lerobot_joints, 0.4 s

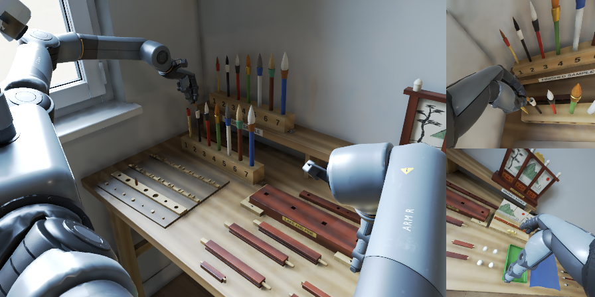R joints 40 93 -31 112 -103 63 -144, 538 -279 262, 0 0 -100, 100 0 0, 96, tips 17 -13 122, 29 106 123, 6 107 125, -18 107 121. L joints 76 99 -95 70 -75 37 -151, 603 587 227, 14 -15 -98, -78 -63 -1, 1, tips 17 -39 123, 25 -58 125, 6 -54 124, -14 -43 56. Torso joints 650. Base. Camera 113 -542 711, 41 77 -49, 87 -49 -5
{"right_j1.pos": 39.8, "right_j2.pos": 92.7, "right_j3.pos": -31.1, "right_j4.pos": 112.0, "right_j5.pos": -102.9, "right_j6.pos": 63.0, "right_j7.pos": -143.7, "right_grip.pos": 100, "right_thumb_x.pos": 16.8, "right_thumb_y.pos": -12.7, "right_thumb_z.pos": 121.9, "right_index_x.pos": 29.1, "right_index_y.pos": 106.0, "right_index_z.pos": 123.5, "right_middle_x.pos": 5.6, "right_middle_y.pos": 107.0, "right_middle_z.pos": 124.6, "right_ring_x.pos": -18.0, "right_ring_y.pos": 106.8, "right_ring_z.pos": 121.1, "left_j1.pos": 76.1, "left_j2.pos": 98.9, "left_j3.pos": -95.4, "left_j4.pos": 69.7, "left_j5.pos": -74.7, "left_j6.pos": 36.9, "left_j7.pos": -150.6, "left_grip.pos": 1, "left_thumb_x.pos": 16.8, "left_thumb_y.pos": -39.0, "left_thumb_z.pos": 123.0, "left_index_x.pos": 24.5, "left_index_y.pos": -58.3, "left_index_z.pos": 124.5, "left_middle_x.pos": 5.6, "left_middle_y.pos": -54.1, "left_middle_z.pos": 123.7, "left_ring_x.pos": -13.6, "left_ring_y.pos": -42.9, "left_ring_z.pos": 56.3, "t1.pos": 649.6, "forward.pos": 0.0, "left.pos": 0.0, "turn_left.pos": 0.0}

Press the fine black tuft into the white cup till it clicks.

{"right_j1.pos": 39.9, "right_j2.pos": 92.5, "right_j3.pos": -31.2, "right_j4.pos": 111.9, "right_j5.pos": -103.0, "right_j6.pos": 63.2, "right_j7.pos": -143.8, "right_grip.pos": 100, "right_thumb_x.pos": 16.8, "right_thumb_y.pos": -12.7, "right_thumb_z.pos": 121.9, "right_index_x.pos": 29.1, "right_index_y.pos": 105.9, "right_index_z.pos": 123.5, "right_middle_x.pos": 5.6, "right_middle_y.pos": 107.0, "right_middle_z.pos": 124.6, "right_ring_x.pos": -18.0, "right_ring_y.pos": 106.8, "right_ring_z.pos": 121.1, "left_j1.pos": 75.0, "left_j2.pos": 97.5, "left_j3.pos": -95.6, "left_j4.pos": 68.1, "left_j5.pos": -73.8, "left_j6.pos": 35.4, "left_j7.pos": -151.3, "left_grip.pos": 0, "left_thumb_x.pos": 18.8, "left_thumb_y.pos": -51.9, "left_thumb_z.pos": 118.3, "left_index_x.pos": 23.5, "left_index_y.pos": -49.7, "left_index_z.pos": 121.4, "left_middle_x.pos": 5.6, "left_middle_y.pos": -49.5, "left_middle_z.pos": 121.1, "left_ring_x.pos": -13.4, "left_ring_y.pos": -43.0, "left_ring_z.pos": 56.3, "t1.pos": 649.6, "forward.pos": 0.0, "left.pos": 0.0, "turn_left.pos": 0.0}
